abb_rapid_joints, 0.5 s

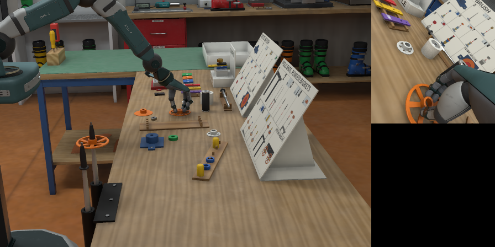R joints -21 58 87 -3 0, 665 253 20, 1 0 -100, 93 37 0, 19, tips 15 28 125, 24 62 126, 7 62 126. Torso joints 618. Base. Camera 644 -1673 631, 2 94 -33, 100 -3 -2
MoveAbsJ [-21.3,58.3,87.0,-2.5,-0.2], vmax, fine, tool0;
g_MoveTo 18.6;
Set_thumb [15.1,28.3,124.9];
Set_index [24.2,62.0,125.6];
Set_middle [6.7,61.9,125.9];
Set_torso [617.9];
Set_base [0.0,0.0,0.0];

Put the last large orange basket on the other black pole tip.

MoveAbsJ [-21.3,55.7,88.0,-0.8,0.4], vmax, fine, tool0;
g_MoveTo 1.9;
Set_thumb [16.2,42.7,120.5];
Set_index [23.1,56.5,123.1];
Set_middle [6.1,55.9,122.9];
